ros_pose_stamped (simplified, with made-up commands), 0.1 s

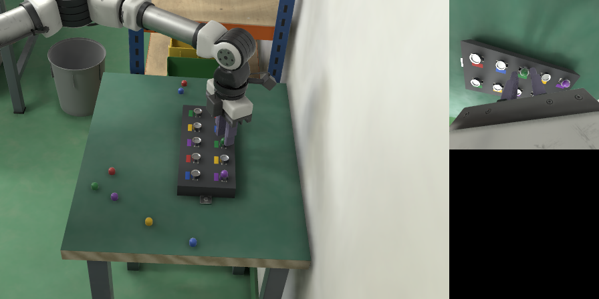R 847 -36 858, 0 0 -100, 31 -95 0, 26. Camera 577 -927 1701, 21 69 -69, 97 -22 8
pose: {position: {x: 0.8468, y: -0.0356, z: 0.8584}, orientation: {x: 0.988, y: 0.157, z: 0.000, w: 0.001}}
gripper: {position: 0.0256}

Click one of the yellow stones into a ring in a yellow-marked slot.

pose: {position: {x: 0.8486, y: -0.0231, z: 0.8704}, orientation: {x: 0.988, y: 0.157, z: 0.000, w: 0.001}}
